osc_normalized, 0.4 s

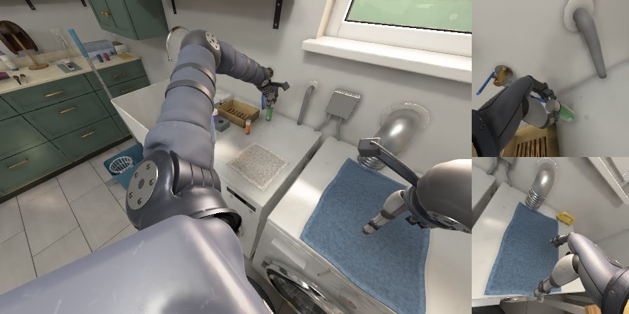R 440 49 197, 0 0 -100, 100 0 0, 96, tips 15 -12 123, 24 105 124, 6 106 125, -10 40 66, -22 39 60. L 610 666 113, 15 9 -98, -85 -49 -18, 23, tips 15 -25 124, 24 -63 125, 6 -63 125, -10 -40 59, -21 -39 54. Base. Head 62 47. Camera 89 71 538, 32 60 -73, 88 -47 0

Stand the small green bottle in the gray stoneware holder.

[0.000, 0.000, 0.000, 0.000, 0.000, 0.000, -1.00, 0.000, 0.000, 0.000, 0.000, 0.000, 0.000, 0.000, 0.000, 0.000, 0.000, 0.000, 0.000, 0.000, 0.000, 0.000, -0.401, 0.059, 0.327, -0.001, 0.007, 0.000, 0.83, 0.000, 0.000, 0.000, 0.000, 0.000, 0.000, 0.000, 0.000, 0.000, -0.003, -0.008, -0.014, -0.003, -0.009, -0.012, 0.000, 0.000, 0.000, 0.000, 0.000]
